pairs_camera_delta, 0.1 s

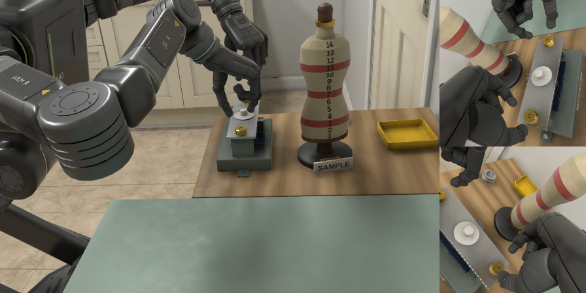R 39 -74 926, 10 87 48, 97 -20 17, 16, tips 15 25 124, 15 68 125, 6 43 74, -10 40 66, -21 39 60. L 55 -153 1060, 10 87 48, -55 -35 76, 16, tips 15 -25 125, 15 -69 125, 6 -43 74, -10 -40 66, -22 -39 60. Base. Camera 518, -10 -87 -48

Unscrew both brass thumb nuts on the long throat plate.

R: position x=+1 y=+21 z=+7 rotation rx=+0.2 ry=+0.5 rz=+0.2 thumb thumb_x=+0 thumb_y=+0 thumb_z=+0 index index_x=+0 index_y=+0 index_z=+0 middle middle_x=+0 middle_y=+0 middle_z=+0 ring ring_x=+0 ring_y=+0 ring_z=+0 little little_x=+0 little_y=+0 little_z=+0 | L: position x=+3 y=+22 z=+6 rotation rx=+0.0 ry=+0.4 rz=+0.3 grip=-1 thumb thumb_x=+0 thumb_y=+0 thumb_z=+0 index index_x=+0 index_y=-1 index_z=+0 middle middle_x=+0 middle_y=+0 middle_z=+0 ring ring_x=+0 ring_y=+0 ring_z=+0 little little_x=+0 little_y=+0 little_z=-1 | base forward=+0 left=+0 turn_left=+0.0
